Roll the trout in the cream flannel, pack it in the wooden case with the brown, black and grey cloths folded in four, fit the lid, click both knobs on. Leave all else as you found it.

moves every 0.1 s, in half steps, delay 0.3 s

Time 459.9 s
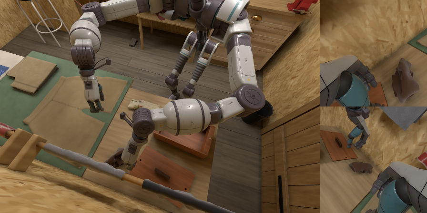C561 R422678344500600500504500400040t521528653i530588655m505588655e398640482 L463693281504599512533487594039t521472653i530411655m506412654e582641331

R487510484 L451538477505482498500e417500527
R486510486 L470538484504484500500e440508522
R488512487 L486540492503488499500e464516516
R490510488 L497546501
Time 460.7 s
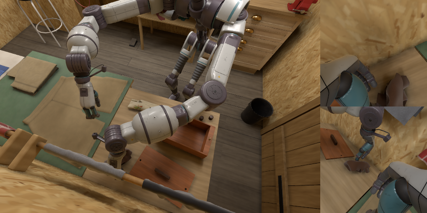C561 R416682338500600500504500400040t521528653i530588655m505588655e399642477 L448710276504598521513478597039t521472653i530411655m506412654e555646339

hold
L500500500
hold
hold
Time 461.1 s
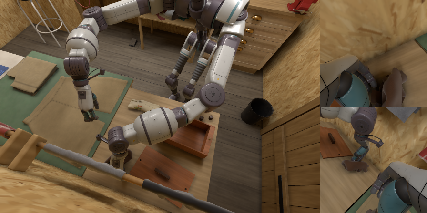C561 R415684336500600500504500400040t521528653i530588655m505588655e400643475 L448715276503598521513479597039t521472653i530412655m506412654e556649339

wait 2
L499500502t500497500i500502500m500502500
L500500504t500494500i500505500m500505500
L500500504i500505500
L500500504t500495500i500506500m500505500
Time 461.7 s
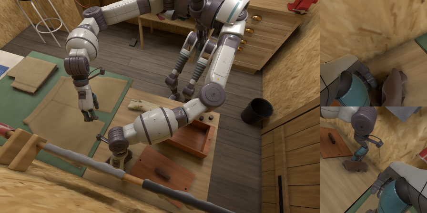C561 R415683336500600500504500400040t521528653i530588655m505588655e400643475 L448715276503598521513479597039t521471653i530412655m506412654e556649339

L502500507t500496500i500505500m500505500
L502500507i500506500m500505500
L500500506t500496500i500506500m500505500
L500500506t500496500i500506500m500505500
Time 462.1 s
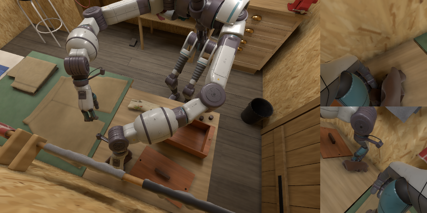C561 R415683336500600500504500400040t521528653i530588655m505588655e400643475 L448715277503598521513479597027t521465653i530418655m506418654e557649339

L500500506t500496500i500506500m500505500
Lt500496500i500506500m500505500
Lt500496500i500506500m500505500
Lt500495500i500507500m500505500
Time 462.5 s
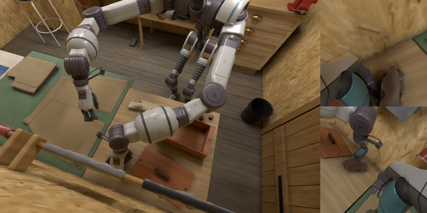C561 R415683336500600500504500400040t521528653i530588655m505588655e400643475 L448715279503598521513479597015t521461653i530425655m506425654e557650338

Lt500495500i500507499m500505500
Lt500495500i500507499m500505500
Lt500494500i500506499m500505500
Lt500494500m500505500
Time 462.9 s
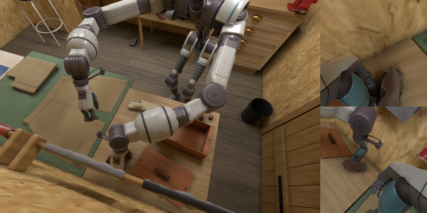C561 R415683336500600500504500400040t521528653i530588655m505588655e400643475 L448715279503598521513479597004t521456653i530433655m506431655e557650338

Lt500492499m500505500
Lt501489497i499508497m500503499
Lt502475491i498517493m500507496
Lt504463484i498525489m501511494
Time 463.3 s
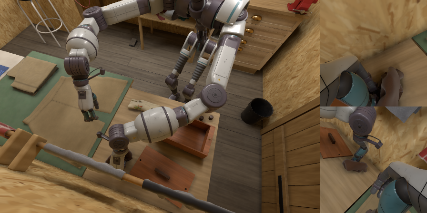C561 R415683336500600500504500400040t521528653i530588655m505588655e400643475 L448715279503598521513479597000t521454655i531436655m506437655e557650338

Lt505461482i498527487m501512493
hold
L502500501
hold
L500492500
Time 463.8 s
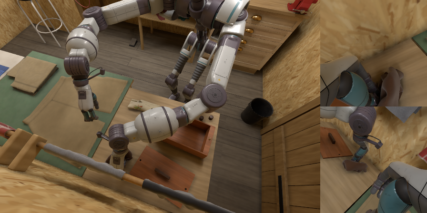C561 R415683336500600500504500400040t521528653i530588655m505588655e400643475 L448715279503598521513479597000t520452654i530436655m506439654e557650339

L499482502
L499474502
L500472504e506484496
L502470505e508482495
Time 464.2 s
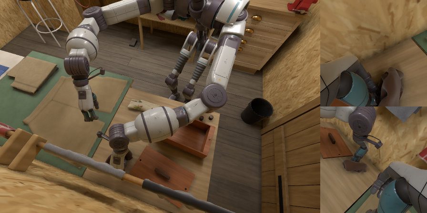C561 R415683336500600500504500400040t521528653i530588655m505588655e400643475 L448714279503598521513479597000t520452654i530436655m505439654e558649338

L502468507497502501500e514482492
L503466510496504500500
L505464510496506500500
L505466510493506502500
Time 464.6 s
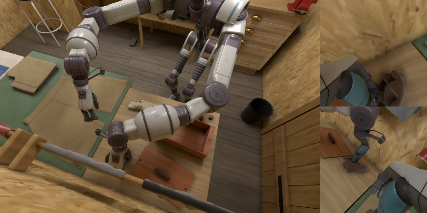C561 R415683336500600500504500400040t521528653i530588655m505588655e400643475 L448707281503598520514480597000t520452654i530436655m505439654e560645337

L506468513493506502500
L508472514496506500500
L506474513496506500500
L504478512496504500500
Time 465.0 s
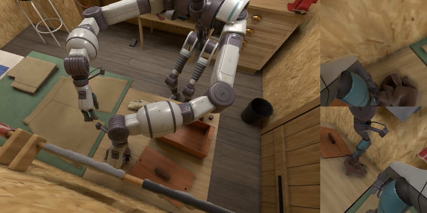C561 R415683336500600500504500400040t521528653i530588655m505588655e400643475 L449700283503599515518485597000t520452654i530436655m505439654e565643335

L505482510497502501500
L503490508
L501496503500502500500
hold
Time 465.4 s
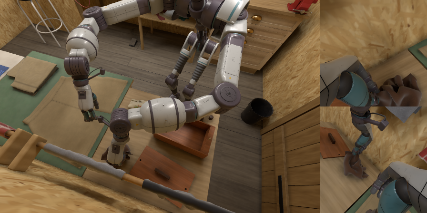C561 R415683336500600500504500400040t521528653i530588655m505588655e400643475 L451695285503599511521489597000t520452654i530436655m505439654e569641333

hold
hold
hold
hold
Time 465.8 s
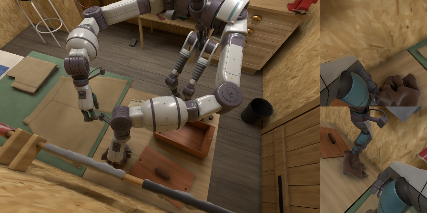C561 R415683336500600500504500400040t521528653i530588655m505588655e400643475 L451694286503599511522489597000t520452654i530436655m505439654e569641333

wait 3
L502482507497502501500e506488496
L503464514496506500500e517478494
L506450517495508502500e522476491
L509448521495510502500e522478491
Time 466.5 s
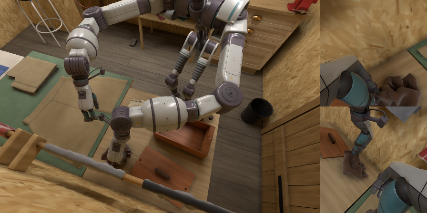C561 R415684336500600500504500400040t521528653i530588655m505588655e400643475 L451691287502600509523490597000t520452654i530436655m505439654e570640333

L509440522495510502500e526476493
L509436522495512502500e526472493
L510432523495512502500
L510426523493514502500
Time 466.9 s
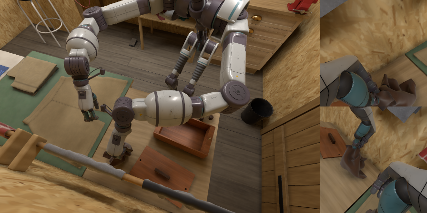C561 R415683336500600500504500400040t521528653i530588655m505588655e400643475 L453679291501600505530495595000t520452654i530436655m505439654e575635331

L510424523493516502500
L512424524492516503500e532468495
L515426523492516505500e532468495
L515426523492516505500e534472496
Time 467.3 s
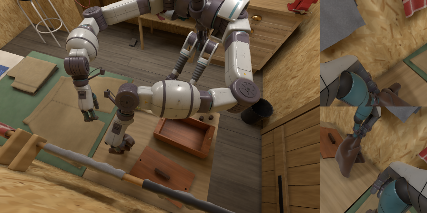C561 R415683336500600500504500400040t521528653i530588655m505588655e400643475 L455663296499600499541502591000t520452654i530436655m505439654e581629330

R500500500 L514428520492516505500e531474497
L513432518493516506500e529476498
L513438516493516506500e530478499
L515446512494514504500
